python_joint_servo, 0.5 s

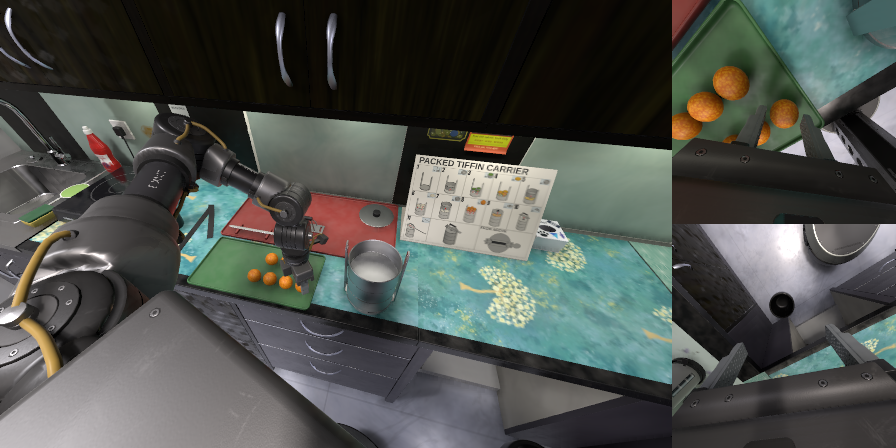R joints -5 132 -6 120 -57 30 128, 355 -524 327, 0 0 -100, 0 100 0, 110. L joints 92 50 -124 121 -61 -14 -55, 398 344 40, 0 0 -100, -51 -86 0, 48. Torso joints 803. Base. Head 33 44. Camera 119 44 663, 61 39 -69, 54 -84 0
right.servo_j([-0.084, 2.305, -0.103, 2.086, -0.998, 0.527, 2.237])
right.gripper.move(0.110)
left.servo_j([1.607, 0.880, -2.159, 2.103, -1.069, -0.251, -0.958])
left.gripper.move(0.048)
torso.move(0.803)
base.move(0.000, 0.000, 0.000)
head.move(0.570, 0.768)

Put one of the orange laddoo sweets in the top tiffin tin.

left.servo_j([1.614, 0.881, -2.158, 2.108, -1.075, -0.247, -0.953])
left.gripper.move(0.033)
